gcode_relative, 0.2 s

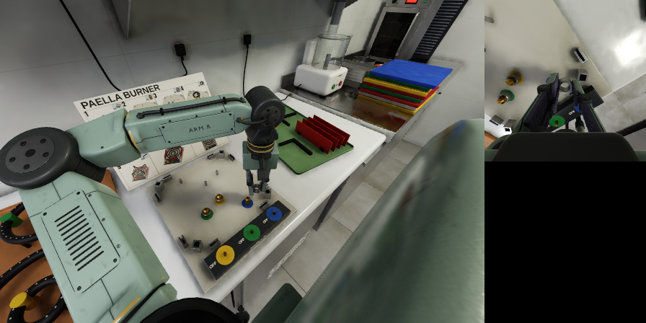R 449 -304 76, 0 -1 -100, -63 -78 1, 23. Base. Head -40 43. Camera 219 -53 488, 56 -47 -68, -64 -76 0

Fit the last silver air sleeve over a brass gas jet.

G91 G1 X1.1 Y21.4 Z0.3 A-0.2 B0.0 C-0.4 S0.1
